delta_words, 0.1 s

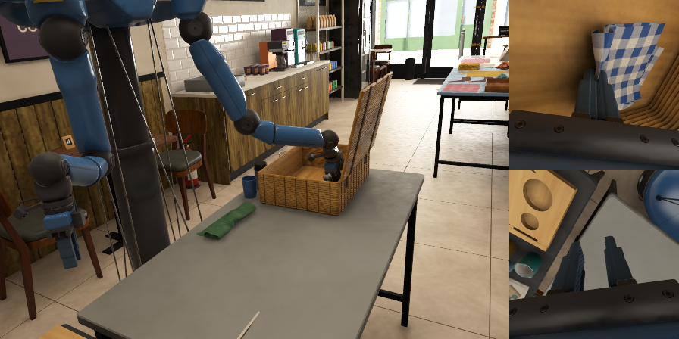R -470 485 794, 6 99 -13, -23 14 96, 29. L 299 624 1515, 22 90 38, 45 -44 78, 3. Base. Camera 1451, -3 34 94, 100 7 0

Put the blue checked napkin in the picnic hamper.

L right 5 up 1 away 7 tipaway 0 close 3 B500500500
